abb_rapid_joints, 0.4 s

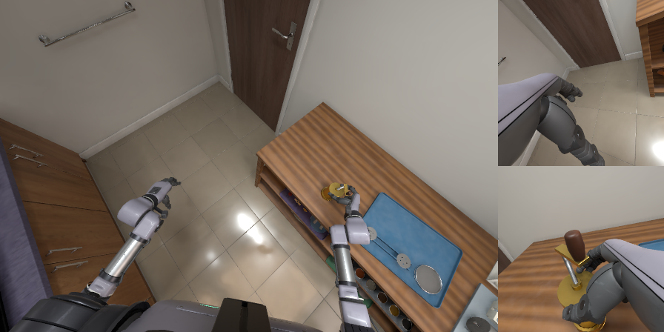R joints -17 18 91 -7 -16 90, 462 -385 101, 61 45 -65, 61 -79 2, 61, tips 16 6 124, 23 79 125, 5 85 125, -12 42 56, -27 39 52. L joints -35 33 120 13 -46 23, 316 383 117, 0 0 -100, -100 0 0, 96, tips 15 12 123, 26 -105 124, 5 -106 125, -16 -106 122, -40 -102 103. Torso joints 581. Base. Camera 216 9 888, 36 6 -93, 16 -99 0
T_ROB_R: MoveAbsJ [-16.9,18.4,90.8,-7.0,-15.9,90.2], vmax, fine, tool0;
T_ROB_R: g_MoveTo 61.2;
T_ROB_R: Set_thumb [15.8,5.7,124.4];
T_ROB_R: Set_index [23.4,78.7,125.0];
T_ROB_R: Set_middle [5.0,85.1,125.1];
T_ROB_R: Set_ring [-11.7,42.1,56.2];
T_ROB_R: Set_little [-27.5,39.0,52.0];
T_ROB_L: MoveAbsJ [-35.4,33.4,120.4,13.3,-46.0,22.8], vmax, fine, tool0;
T_ROB_L: g_MoveTo 96.0;
T_ROB_L: Set_thumb [15.0,12.0,123.1];
T_ROB_L: Set_index [25.9,-105.4,124.4];
T_ROB_L: Set_middle [5.0,-106.2,125.3];
T_ROB_L: Set_ring [-16.1,-106.3,121.7];
T_ROB_L: Set_little [-39.7,-102.0,103.2];
Set_torso [580.7];
Set_base [0.0,0.0,0.0];

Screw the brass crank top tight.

T_ROB_R: MoveAbsJ [-15.7,9.9,85.4,-48.7,-27.7,133.5], vmax, fine, tool0;
T_ROB_R: g_MoveTo 46.6;
T_ROB_R: Set_thumb [18.1,50.8,113.7];
T_ROB_R: Set_index [22.4,59.7,121.3];
T_ROB_R: Set_middle [5.0,62.3,119.3];
T_ROB_R: Set_ring [-11.6,42.6,55.6];
T_ROB_R: Set_little [-27.5,39.9,51.1];
T_ROB_L: MoveAbsJ [-36.0,34.1,120.7,13.2,-45.7,23.6], vmax, fine, tool0;
Set_torso [579.5];
